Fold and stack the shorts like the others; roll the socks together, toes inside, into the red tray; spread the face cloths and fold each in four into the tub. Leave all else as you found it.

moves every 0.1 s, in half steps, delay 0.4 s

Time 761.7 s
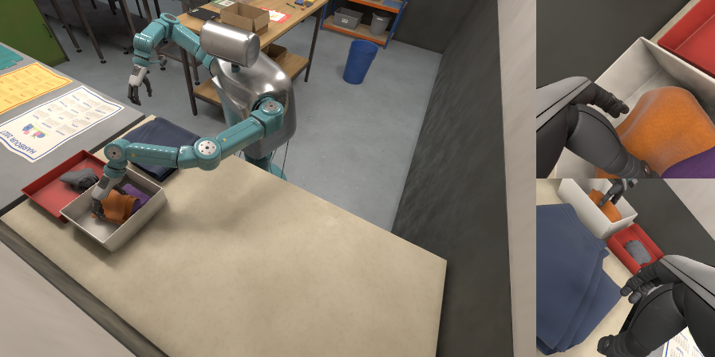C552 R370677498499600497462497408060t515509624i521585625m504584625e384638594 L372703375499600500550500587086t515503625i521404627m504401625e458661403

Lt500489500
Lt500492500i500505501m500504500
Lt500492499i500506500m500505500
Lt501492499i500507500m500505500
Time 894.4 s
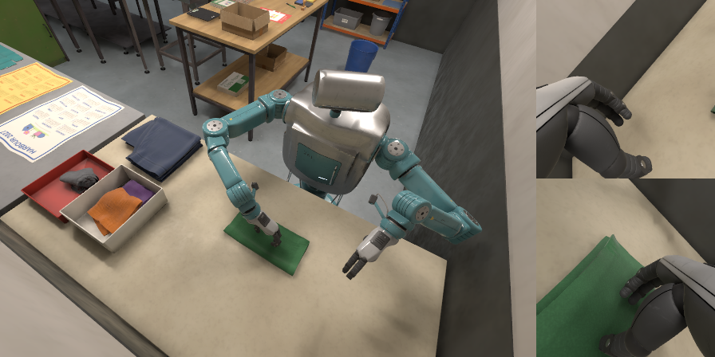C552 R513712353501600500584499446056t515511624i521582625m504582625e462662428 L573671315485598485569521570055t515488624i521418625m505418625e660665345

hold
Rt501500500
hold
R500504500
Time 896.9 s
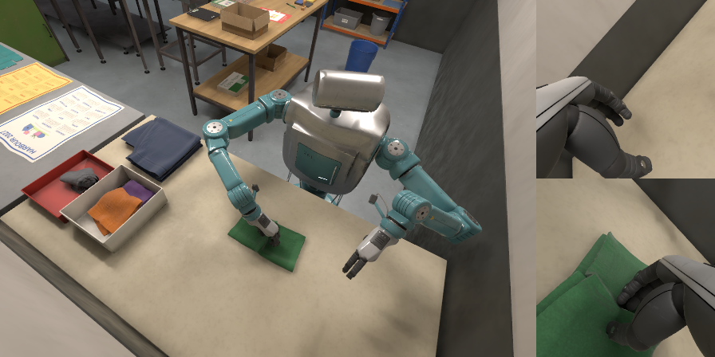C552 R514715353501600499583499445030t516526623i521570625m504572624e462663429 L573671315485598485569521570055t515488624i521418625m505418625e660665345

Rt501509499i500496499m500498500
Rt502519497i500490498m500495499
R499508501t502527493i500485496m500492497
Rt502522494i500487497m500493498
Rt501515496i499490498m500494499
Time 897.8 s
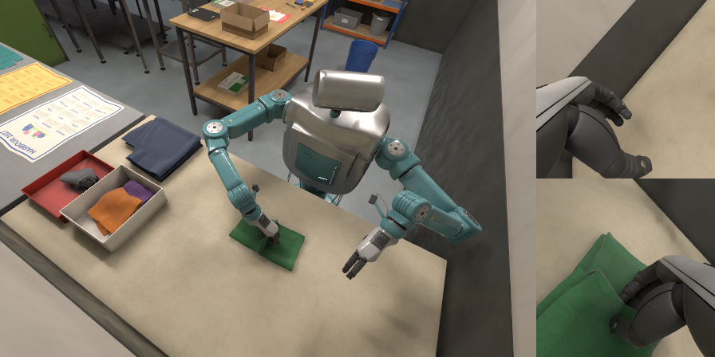C552 R514715353501600499583499445015t516537621i521565623m504569623e462663429 L573671315485598485569521570055t515488624i521418625m505418625e660665345

Rt500499500i500499500
Rt500498500i500500501
Rt499494502i500501501m500499501
Rt500499501m500500501
Rt500508498i500496498m500497499
Rt502518494i500490497m500494498
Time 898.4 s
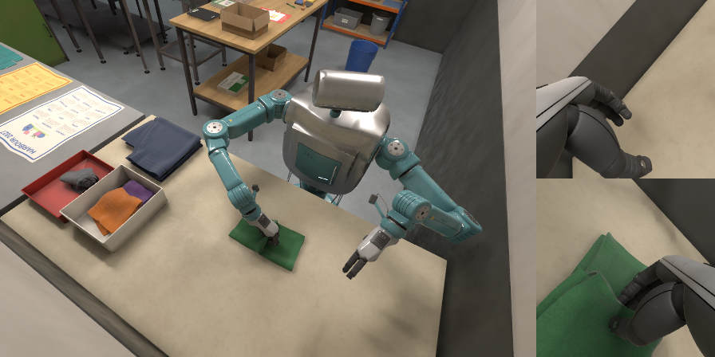C552 R514715353501600499583499445016t516534622i521564624m504567624e462663429 L573671315485598485569521570055t515488624i521418625m505418625e660665345

R500508500t502519494i500489497
Rt502517494i500489497m500494499
Rt502516494i499488496m501495498
R499508501t502517494m501495499
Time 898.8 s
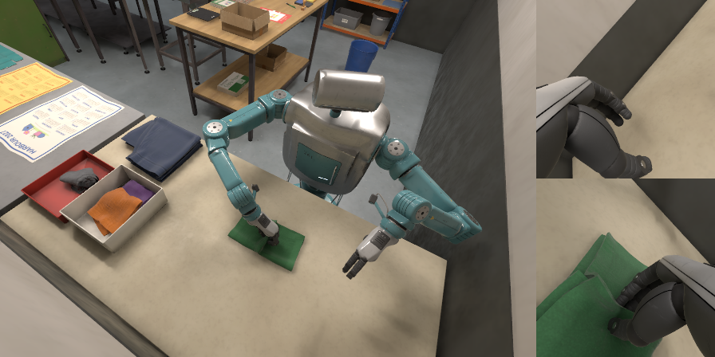C552 R514715353501600499583499445014t516536623i521563624m504566624e462663429 L573671315485598485569521570055t515488624i521418625m505418625e660665345

Ri499487496
Rm500495499
Rm500494498
Rt502517493i500486496
Rt502518493m500494498
hold
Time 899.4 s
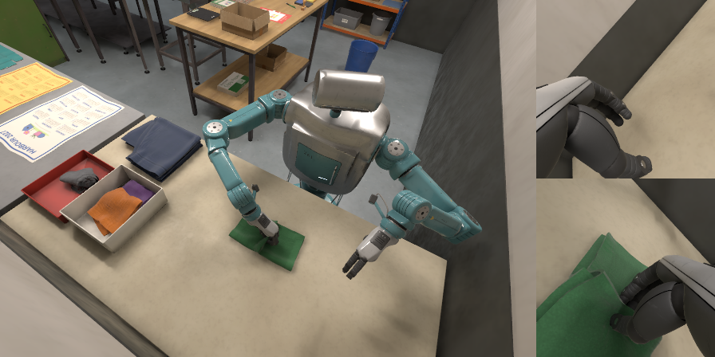C552 R514715353501600499583499445010t516538623i521562625m504563624e462663429 L573671315485598485569521570055t515488624i521418625m505418625e660665345

R499506501m500494498
R499508501i499486495m500494498
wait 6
R499502501
R500496500
R500492500
R500486500
R500478500t502519493
R500472500
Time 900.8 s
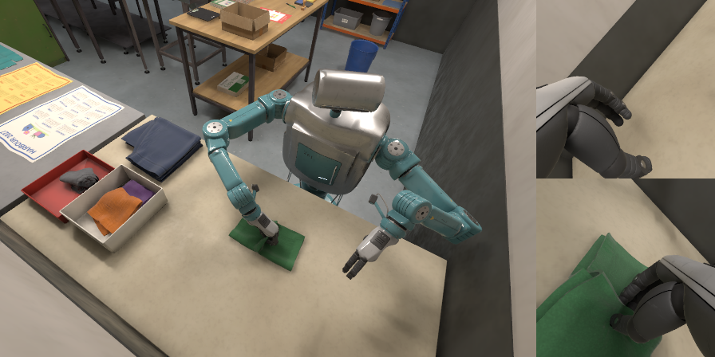C552 R514714353501600499583499445009t516538623i520562625m504562624e462663429 L573671315485598485569521570055t515488624i521418625m505418625e660665345

R500466500m501494498
R500462500t502519492i500486495
R501456499
R501454499m500493498
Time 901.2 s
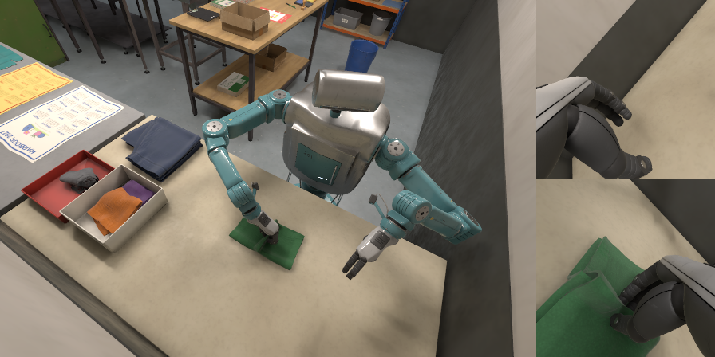C552 R514712353501600500583499445008t516539623i520561625m504562624e462661429 L573671315485598485569521570055t515488624i521418625m505418625e660665345

R500450500e501470499
R500448500e501468501
R500446500i499485495e504470498
R500446500e504474498
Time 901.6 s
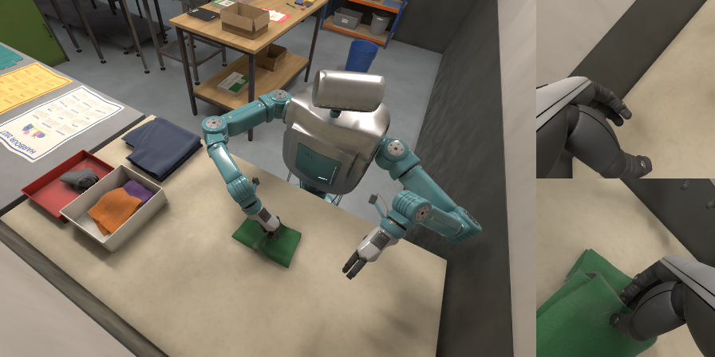C552 R514703353501600499583499445008t516539623i521561625m505562624e462658428 L573671315485598485569521570055t515488624i521418625m505418625e660665345

R500448500e504472498
R500450500t501520492
R501450499
R501452499m500493497
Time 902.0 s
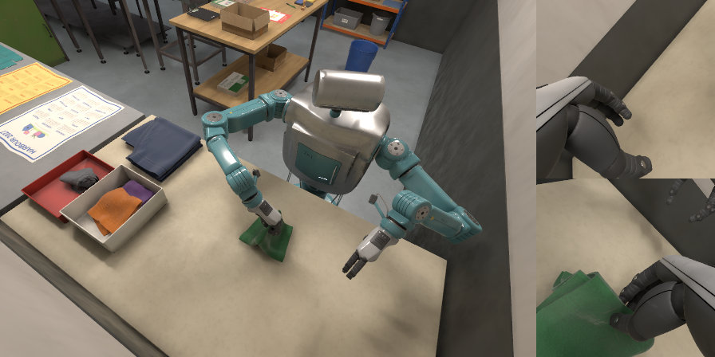C552 R514693353501600499584499445008t516539623i521561625m504561625e462652428 L573671315485598485569521570055t515488624i521418625m505418625e660665345

R500456500
R500458500
R500462500
R500470500
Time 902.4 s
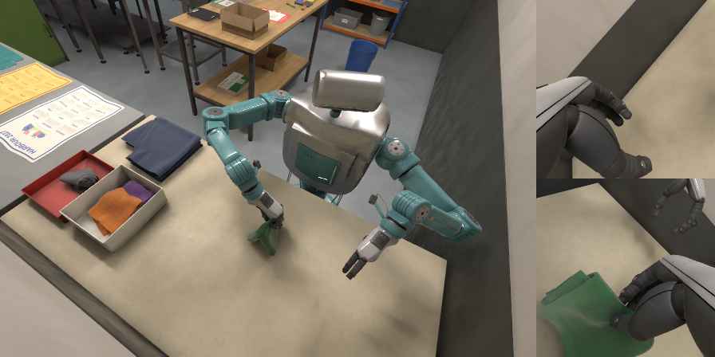C552 R514682353501600499583499445008t516539623i521561625m504561625e463646428 L573671315485598485569521570055t515488624i521418625m505418625e660665345

R500484500
hold
hold
hold
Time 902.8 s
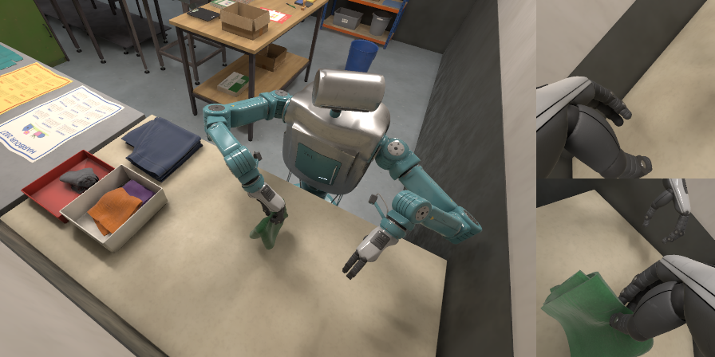C552 R514673353501600499584499445008t516539623i521561625m504561625e465642427 L573671315485598485569521570055t515488624i521418625m505418625e660665345

R500500500
hold
hold
hold
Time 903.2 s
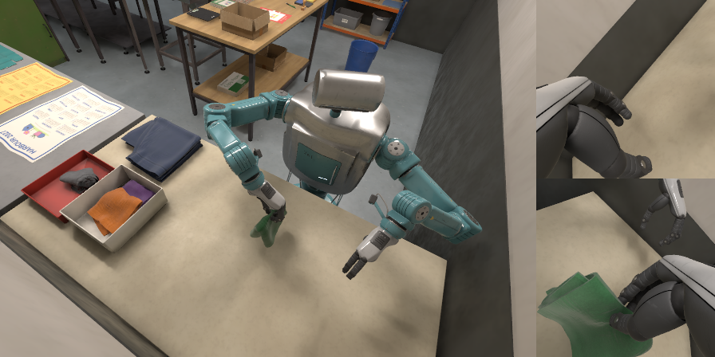C552 R514671353501600499583499445008t516539623i521561625m504561625e465641427 L573671315485598485569521570055t515488624i521418625m505418625e660665345

hold
hold
hold
hold
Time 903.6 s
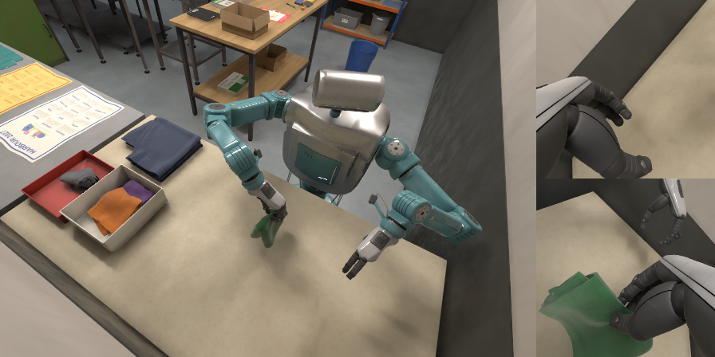C552 R514671353501600499583499445008t516539623i521561625m504561625e465641427 L573671315485598485569521570055t515488624i521418625m505418625e660665345

hold
hold
hold
hold
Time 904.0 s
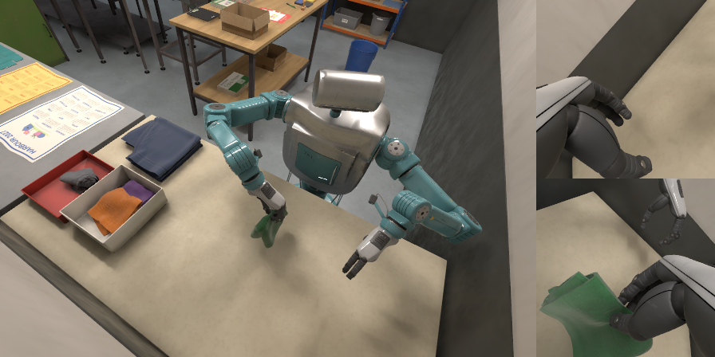C552 R514671353501600499583499445008t516539623i521561625m504561625e465641427 L573671315485598485569521570055t515488624i521418625m505418625e660665345

hold
hold
hold
hold
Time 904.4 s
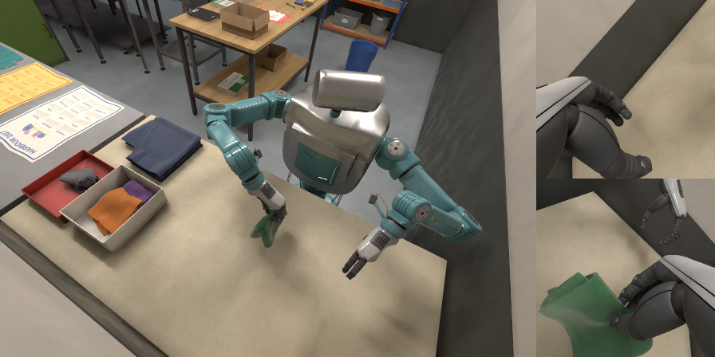C552 R514671353501600499583499445008t516539623i521561625m504561625e465641427 L573671315485598485569521570055t515488624i521418625m505418625e660665345

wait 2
R494498500500502500500
R489496503500506500500
R479494506500512500500
R469492508501516501500
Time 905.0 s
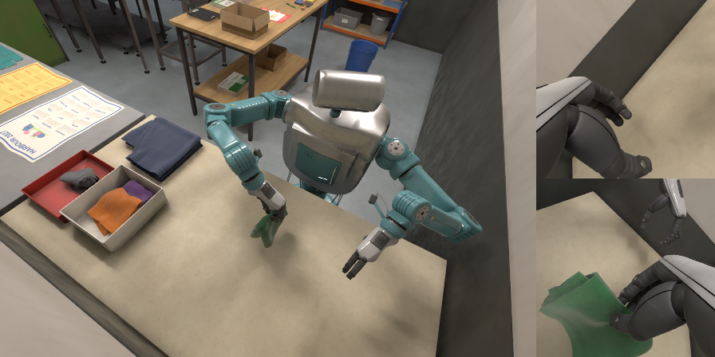C552 R514671353501600499583499445008t516539623i521561625m504561625e465641427 L573671315485598485569521570055t515488624i521418625m505418625e660665345

R461490511503520500500e482486529
R457488512503524500500
R456488514501524501500
R454488513501524501500
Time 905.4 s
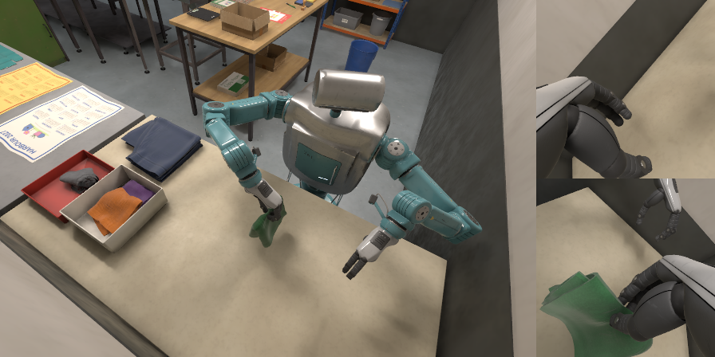C552 R511670353500600500580499440008t516539623i521561625m504561625e464641428 L573671315485598485569521570055t515488624i521418625m505418625e660665345

R454490513501526501500
R456490514501526501500
R456490514501524501500
R456488514501524501500
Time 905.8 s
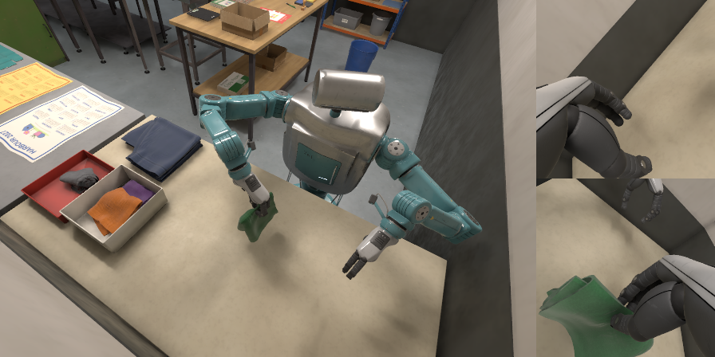C552 R502667356500600501569501427008t514538623i521561625m504561625e460638435 L573671315485598485569521570055t515488624i521418625m505418625e660665345

R454490515501526501500e488488532
R454490515501526501500e490486529
R454490515501526501500e492486527
R454490515501526501500
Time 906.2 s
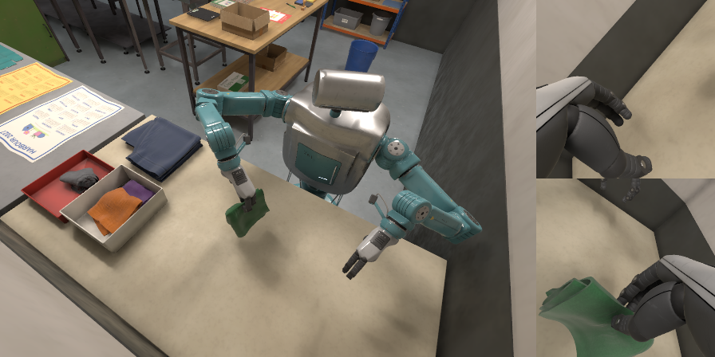C552 R491665359499600502552502415007t513538623i521560625m504561625e456637443 L573671315485598485569521570055t515488624i521418625m505418625e660665345

R454492515501526501500
R454492515501524501500
R456492517501524501500
R456492517503526500500t506521492i499486495
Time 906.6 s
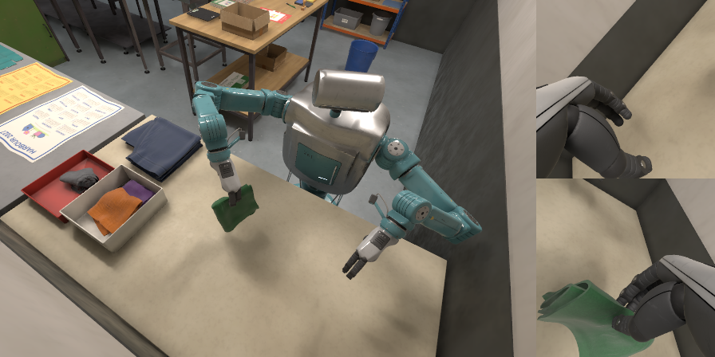C552 R482663362499600503537503407007t512538623i521560625m504562625e454634448 L573671315485598485569521570055t515488624i521418625m505418625e660665345

R456492517503528500500
R454494518503528500500m500492497
R454494518503528500500
R456494517503528500500t507522491e498492517
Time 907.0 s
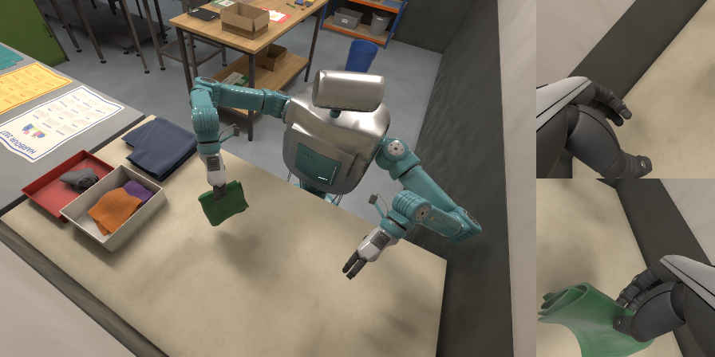C552 R472661366499600505519505402007t511538623i521559625m504562625e453634453 L573671315485598485569521570055t515488624i521418625m505418625e660665345

R456494517504528498500m501491497e500490516
R454494518504530498500e500492516
R454494518504530501500e501490514
R454494518504528501500
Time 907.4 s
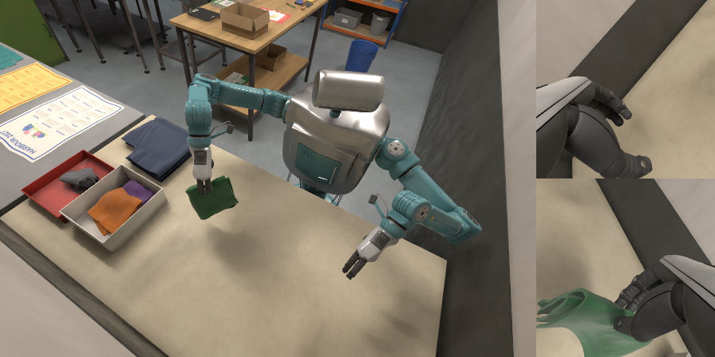C552 R462660370502600507496507400007t509538623i521558625m504562625e452633459 L573671315485598485569521570055t515488624i521418625m505418625e660665345

R456492520504528498500
R456494520504528498500i499488495
R456496520504530498500
R456496520503530500500
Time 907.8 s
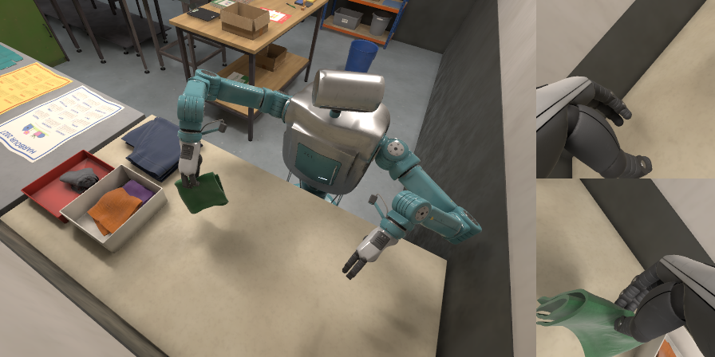C552 R453659374503600509477510403006t509538623i521557625m504562625e452631461 L573671315485598485569521570055t515488624i521418625m505418625e660665345

R455496521503530500500
R455496521504528498500
R456496520504528498500
R457496521504528501500
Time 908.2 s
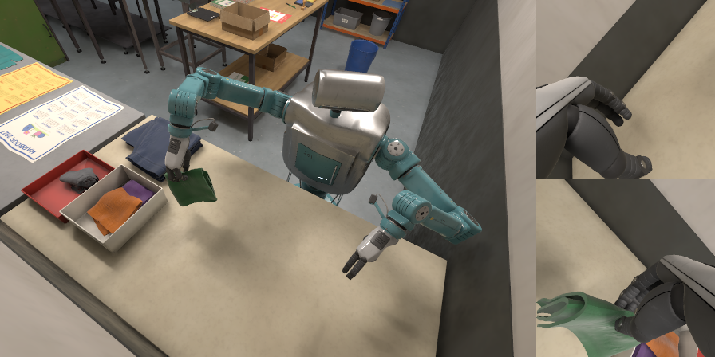C552 R443658378507599511455513412006t507538623i521557624m505562625e451630464 L573671315485598485569521570055t515488624i521418625m505418625e660665345

R461496519504526501500
R467498516503522500500e503492503
R477498511503516500500e504488498
R485498508501510499500
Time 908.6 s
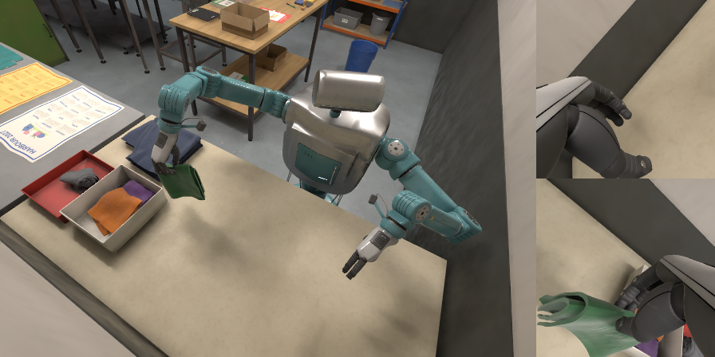C552 R434657382511599512440516422006t507538623i521556624m505562625e451630464 L573671315485598485569521570055t515488624i521418625m505418625e660665345

R493500502500506500500
hold
R500500500
hold
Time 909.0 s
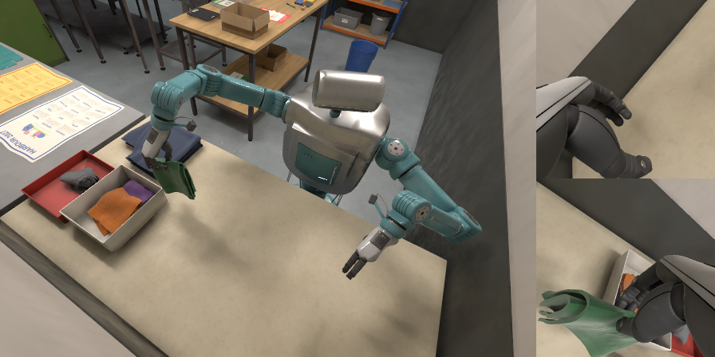C552 R428656386512598512429517431005t506539623i521556624m505562625e452629464 L573671315485598485569521570055t515488624i521418625m505418625e660665345

hold
hold
hold
hold
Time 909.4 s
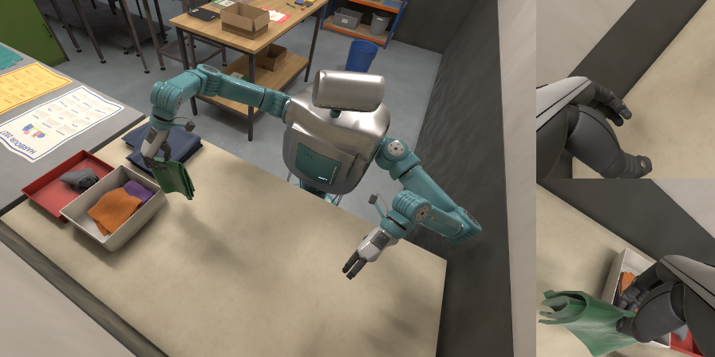C552 R428657386513599512428517433005t506539623i521556624m505562625e452629464 L573671315485598485569521570055t515488624i521418625m505418625e660665345

hold
hold
hold
hold
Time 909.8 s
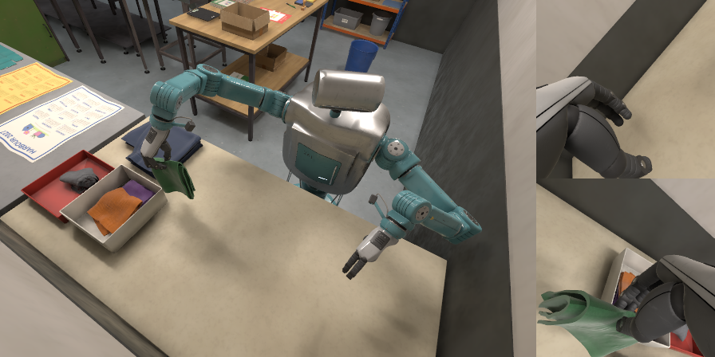C552 R428657386512599512428517433005t506539623i521556624m505562625e452629464 L573671315485598485569521570055t515488624i521418625m505418625e660665345

hold
hold
hold
hold
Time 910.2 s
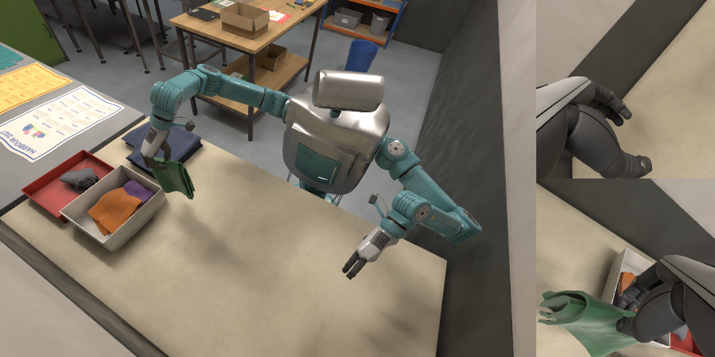C552 R428657386513599512428517433005t506539623i521556624m505562625e452629464 L573671315485598485569521570055t515488624i521418625m505418625e660665345

hold
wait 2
B500498501
B499492503
B499483508
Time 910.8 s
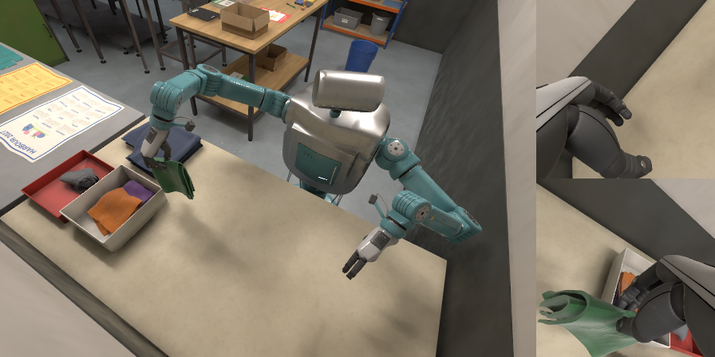C552 R428657386513599512428517433005t506539623i521556624m505562625e452629464 L573671315485598485569521570055t515488624i521418625m505418625e660665345

B498472513
B497462518
B497453522
B497446525
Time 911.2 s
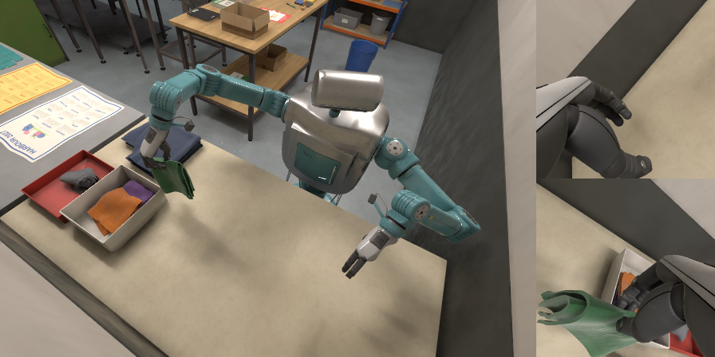C552 R427656386512599512429517432005t506539623i521556624m505562625e451629465 L572672316485598485568521570055t515488624i521418625m505418625e660665346

B497440527
B496436529
B496434530
B497435531
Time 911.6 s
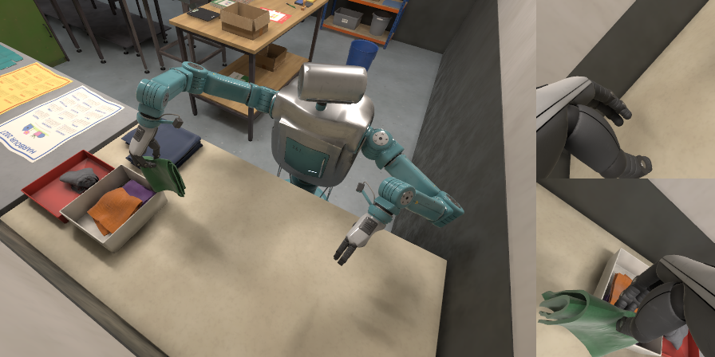C552 R415656387511599513433517427005t506538623i520556624m505562625e434629467 L566671327486598484563521575055t515488624i521418625m505418625e650665364

B497436530
B497439528
B497445526
L501500499 B497452523
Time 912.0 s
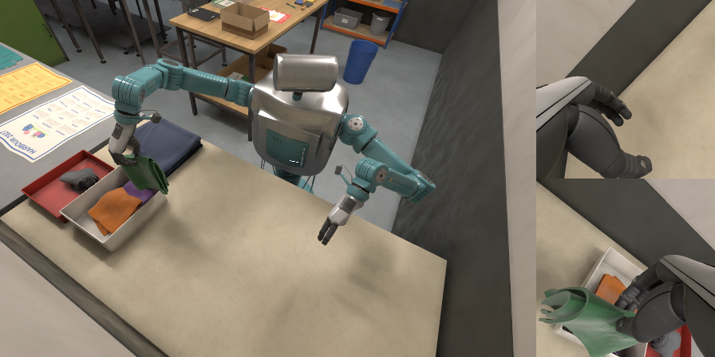C552 R400656388510599514440517422006t507538623i520556624m505562625e410629470 L555671342488598483556521580055t515488624i521418625m505418625e636665387

B497459519
B498468514
B498479510
B499490505
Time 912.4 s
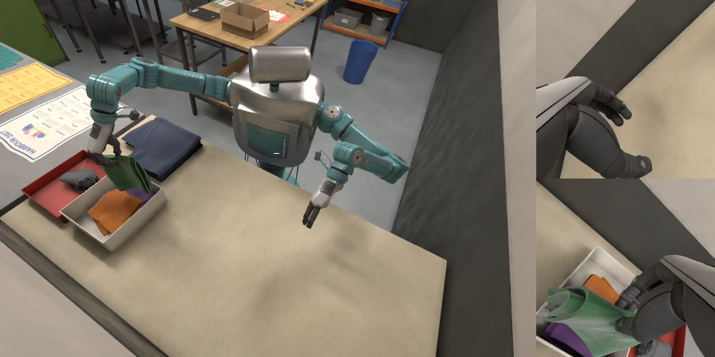C552 R387657388509598514446517417006t507538623i520556624m505562625e395629470 L545671353489598482550521584055t515488624i521418625m505418625e625665402

hold
hold
hold
hold
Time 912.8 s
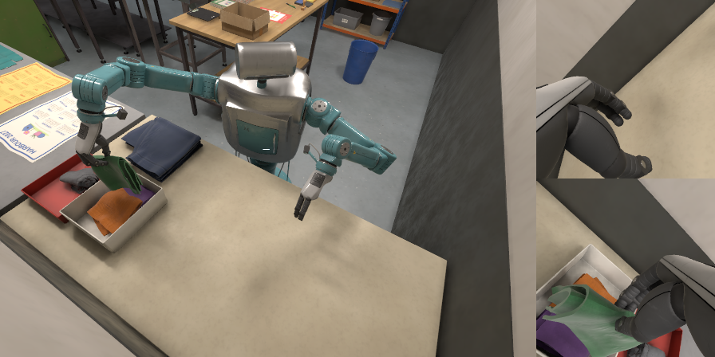C552 R380657387509598515450517415006t507538623i520556624m505562625e382629469 L540671359490598482546521586055t515488624i521418625m505418625e615665413

hold
hold
hold
hold
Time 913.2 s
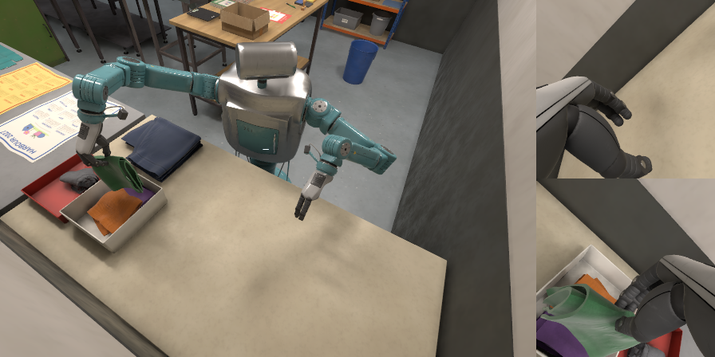C552 R381657387509599515450517415006t507538623i520556624m505562625e382629469 L540671359490598482546521586055t515488624i521418625m505418625e616665412

hold
hold
hold
hold
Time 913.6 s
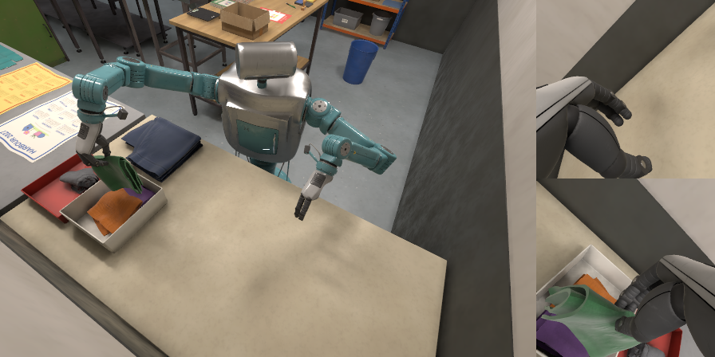C552 R381657387509599515450517415006t507538623i520556624m505562625e382629469 L540671359490598482546521586055t515488624i521418625m505418625e616665412

hold
hold
hold
hold
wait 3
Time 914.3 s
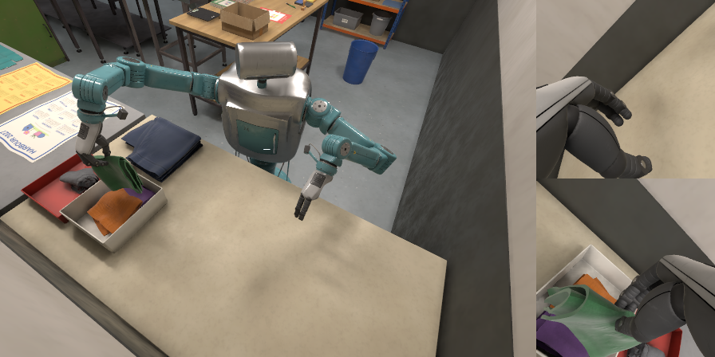C552 R381657387509599515450517415006t507538623i520556624m505562625e382629469 L540671359490598482546521586055t515488624i521418625m505418625e616665412

R499514501501498501500
R496528504503496503500
R496542507503496505500
R498548509503498508500
R498554509503498505500
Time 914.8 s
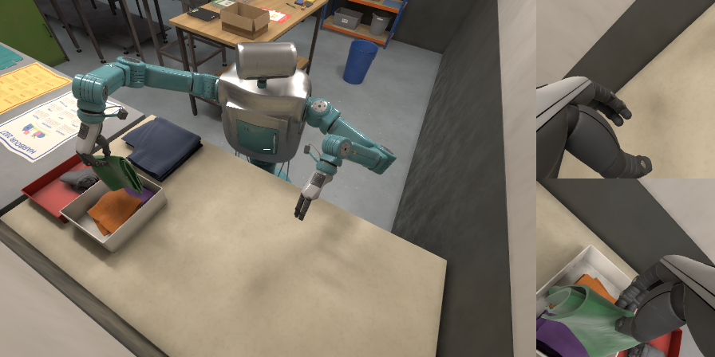C552 R381657387509599515450517415006t507538623i520556624m505562625e382629469 L540671359490598482546521586055t515488624i521418625m505418625e616665412

R498556509503498503500
R499552507504500504500
R500548503506500502500
R499540499507500498500e502504491
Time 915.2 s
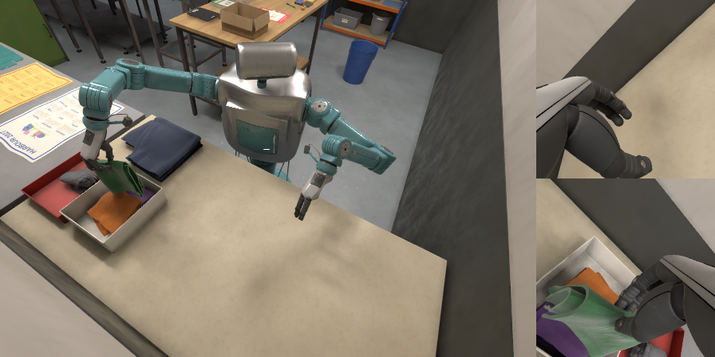C552 R380666389504598518451517415006t508538623i520556624m505562625e380633471 L540671359490598482546521586055t515488624i521418625m505418625e616665412

R494534492508500497500
R489524482508500497500
R486522474507500495500
R481520470507500495500
